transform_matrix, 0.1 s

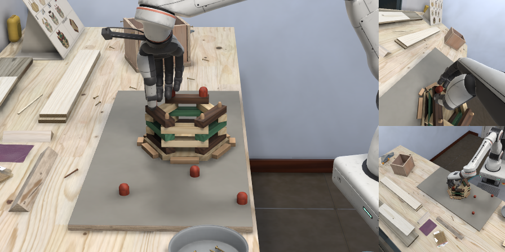R 635 -214 144, 0 0 -100, -17 -99 0, 32, tips 21 40 177, 30 93 179, 6 93 178, -18 94 173, -39 97 155. Base. Camera 829 1246 736, -18 -89 -42, -98 20 -1
matrix: 0.985 -0.170 0.002 0.635 -0.170 -0.985 -0.003 -0.214 0.003 0.003 -1.000 0.144; gripper: 0.032; thumb: 0.021 0.040 0.177; index: 0.030 0.093 0.179; middle: 0.006 0.093 0.178; ring: -0.018 0.094 0.173; little: -0.039 0.097 0.155
base: 0.000 0.000 0.000

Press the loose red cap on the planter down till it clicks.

matrix: 0.985 -0.170 0.002 0.635 -0.170 -0.985 -0.003 -0.214 0.002 0.003 -1.000 0.146; thumb: 0.022 0.040 0.177; index: 0.030 0.093 0.178; middle: 0.006 0.092 0.178; ring: -0.018 0.093 0.173
